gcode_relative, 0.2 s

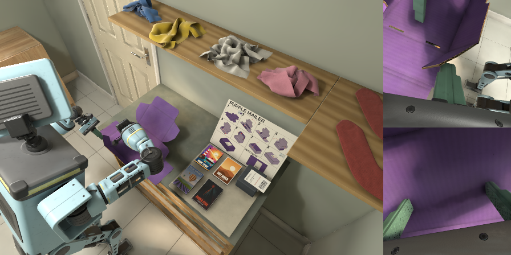R 463 7 855, 7 0 -100, -1 100 0, 109. L 368 180 897, 14 -75 -65, -98 -19 1, 0. Base. Camera 103 -748 2015, 47 40 -79, 65 -76 1

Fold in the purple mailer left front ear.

T1 G91 G1 X0.0 Y0.0 Z0.0 A0.0 B0.0 C0.0 S109.8
T2 G91 G1 X21.0 Y-16.8 Z3.1 A-3.1 B-0.6 C-2.0 S0.0
